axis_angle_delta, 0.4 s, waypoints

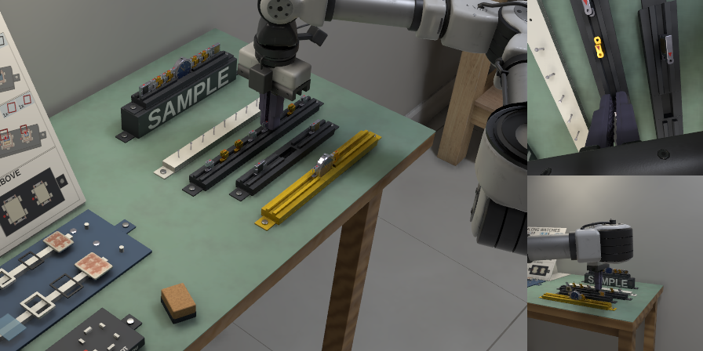R 665 -239 856, 0 -1 -100, -97 24 0, 5. Camera 227 855 1688, 29 -72 -63, -90 -42 7

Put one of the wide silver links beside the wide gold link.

position: -0.4 0.0 1.9; gripper: 0.0
